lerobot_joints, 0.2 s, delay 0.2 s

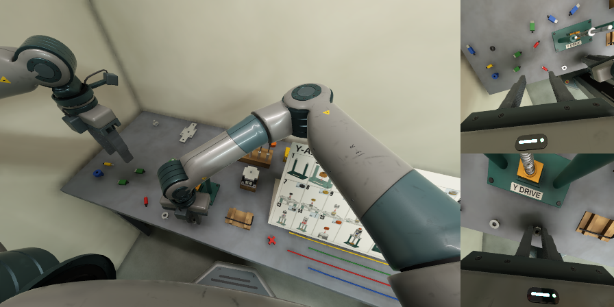R joints 87 -13 -109 112 -100 74 -53, 313 167 802, 0 0 -100, 0 -100 0, 22. L joints 112 77 -101 134 -79 94 -141, 404 391 1007, -1 0 -100, -31 -95 0, 60. Torso joints 678. Base. Head 9 50. Camera 131 15 1399, 63 9 -77, 15 -99 0
{"right_j1.pos": 86.8, "right_j2.pos": -13.1, "right_j3.pos": -109.2, "right_j4.pos": 111.9, "right_j5.pos": -100.1, "right_j6.pos": 74.0, "right_j7.pos": -52.9, "right_grip.pos": 18, "left_j1.pos": 112.4, "left_j2.pos": 77.1, "left_j3.pos": -101.1, "left_j4.pos": 133.8, "left_j5.pos": -79.0, "left_j6.pos": 94.5, "left_j7.pos": -141.2, "left_grip.pos": 47, "t1.pos": 678.3, "forward.pos": 0.0, "left.pos": 0.0, "turn_left.pos": 0.0, "pan.pos": 8.7, "tilt.pos": 50.0}

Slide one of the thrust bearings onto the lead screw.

{"right_j1.pos": 95.7, "right_j2.pos": -10.6, "right_j3.pos": -98.1, "right_j4.pos": 111.1, "right_j5.pos": -88.0, "right_j6.pos": 79.4, "right_j7.pos": -58.8, "right_grip.pos": 0, "left_j1.pos": 112.4, "left_j2.pos": 77.1, "left_j3.pos": -101.1, "left_j4.pos": 133.8, "left_j5.pos": -79.0, "left_j6.pos": 94.5, "left_j7.pos": -141.2, "left_grip.pos": 47, "t1.pos": 678.3, "forward.pos": 0.0, "left.pos": 0.0, "turn_left.pos": 0.0, "pan.pos": 8.7, "tilt.pos": 49.8}
